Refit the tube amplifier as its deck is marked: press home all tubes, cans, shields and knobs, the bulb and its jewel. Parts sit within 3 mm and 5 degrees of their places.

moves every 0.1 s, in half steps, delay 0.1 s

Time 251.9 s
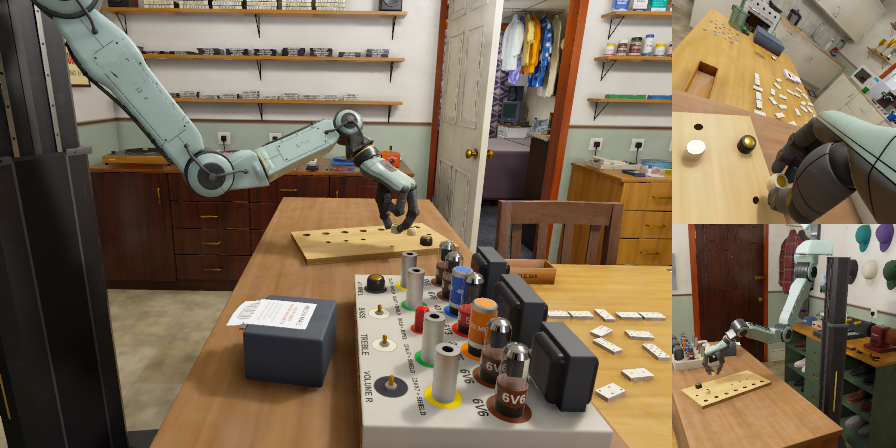C517 R538577509505600497585495448016t519536648i531572650m508571649r486551569e431545490

R483466403m500494498
R481470401t502514496
R481472399500502500500
R481474397
R480476395
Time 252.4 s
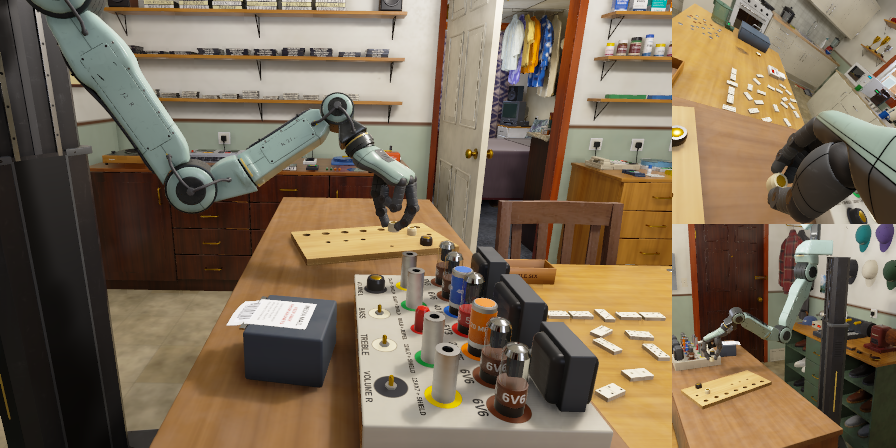C517 R533567482505600498585495447016t520537649i531572650m508571650r486552567e426550478

R481478397498502502500
R481480397
R481484397500502500500
R481488397500502500500
R481490397
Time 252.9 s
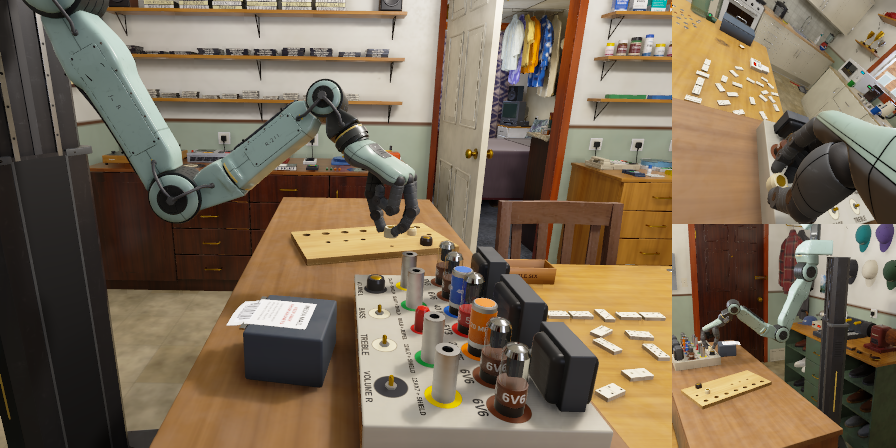C517 R527562453505600498584495446016t520537649i531572650m508571650r486552567e424552467

R480494395498502500500
R478500395
R479508397
R481520401500502500500
R483536409
